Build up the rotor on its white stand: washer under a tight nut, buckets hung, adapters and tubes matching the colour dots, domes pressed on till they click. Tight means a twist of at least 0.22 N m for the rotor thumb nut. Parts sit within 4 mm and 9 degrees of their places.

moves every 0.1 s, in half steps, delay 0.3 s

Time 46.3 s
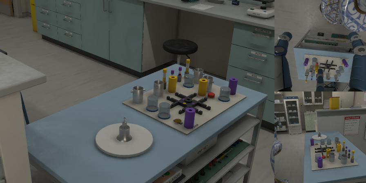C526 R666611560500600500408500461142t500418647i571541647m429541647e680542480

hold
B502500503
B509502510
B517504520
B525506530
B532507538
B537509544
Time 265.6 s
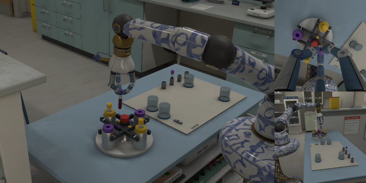C526 R483641535496599512571494570009t500490645i511507645m488508646e556586485

R485512475
R494508490
R499502497
hold
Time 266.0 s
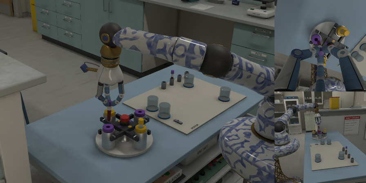C526 R476644522496599511571495570009t500490645i511507645m488508646e554590484

hold
R499506502500500496500
R497516501500500491500
R497528501499500493500
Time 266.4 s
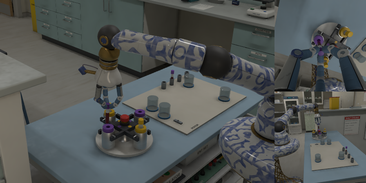C526 R476645521496599511571495570009t500490645i511507645m488508646e554590484

R502536501
R502540501
R500540500
R500538500
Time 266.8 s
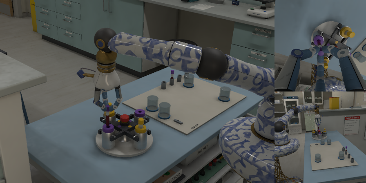C526 R475649521500599510571492570009t500490645i511507645m488508646e552594486

R500536500
R500528500
R500516500i462481463m538477461
R500506500
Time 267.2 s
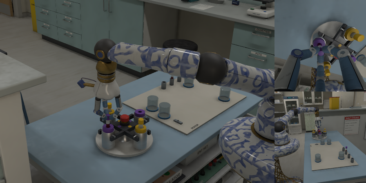C526 R475658521500599510571492570009t500490645i511507645m488508646e551597484

R500502500
hold
hold
Rt500522485i469484474m531481473
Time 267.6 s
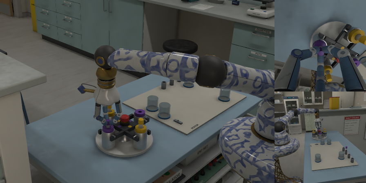C526 R475661521500599510571492570009t500490645i511507645m488508646e551597484

Rt500508496i488494493m512492493
Rt500499500i500500501m500500501
Rt500499500i501501500m499501500
Rt500499500i501501500m499501500
Rt500499499i501501499m499501499
Rt500494500i504503500m496502500
Rt500489500i507504500m493503500
Rt500491501i506503500
